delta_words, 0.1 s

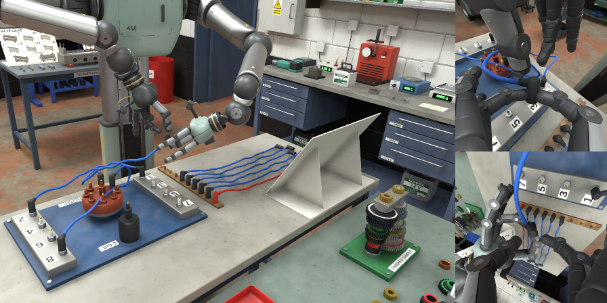R -175 424 1087, 50 86 0, -71 42 57, 28, tips 0 -24 145, 23 102 129, 0 22 146, -23 99 133. L -153 472 1087, -88 48 3, 4 1 100, 9, tips 0 16 129, 23 -78 145, 0 -11 131, -23 -78 145. Base. Camera 672, 2 41 91, 100 -6 0

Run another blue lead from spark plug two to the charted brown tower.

R right 2 down 4 close 3t500503500i500500500m500497500r500504497 L right 0 close 9t500491495i500499499m500517489r500500500 B500500500
